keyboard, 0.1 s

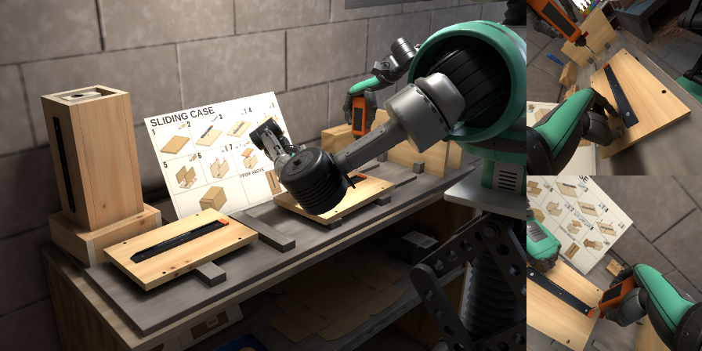R 250 403 1340, -4 100 1, -74 -4 67, 37, tips 13 19 124, 21 70 125, 4 71 126, -12 73 122, -28 66 109. L 89 561 1221, 3 100 4, -73 5 -69, 10, tips 16 -29 124, 15 -64 125, 6 -44 74, -10 -40 66, -21 -39 60. Base. Camera 1454, -1 38 92, 100 3 0

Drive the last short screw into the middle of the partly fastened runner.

R> w1 x15 thumb -1 -1 1 L> z2
